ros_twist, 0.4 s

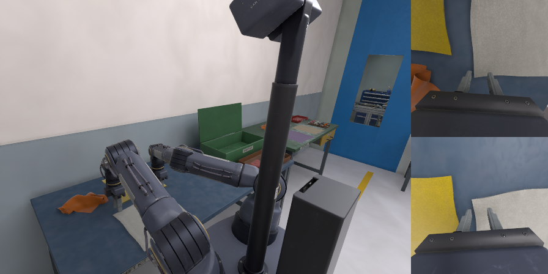R 640 -116 846, -8 0 -100, -100 2 8, 36. L 635 118 845, -8 0 -100, -100 3 8, 36. Base. Camera -239 452 1523, 66 -68 -33, -70 -71 6

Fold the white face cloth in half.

right_twist: {linear: {x: 0.001, y: 0.001, z: -0.009}, angular: {x: 0.00, y: 0.02, z: 0.00}}
right_gripper: {position: 0.036}
left_twist: {linear: {x: 0.000, y: -0.002, z: -0.008}, angular: {x: 0.01, y: 0.02, z: 0.00}}
left_gripper: {position: 0.036}
cmd_vel: {linear: {x: 0.000, y: 0.000}, angular: {z: 0.000}}
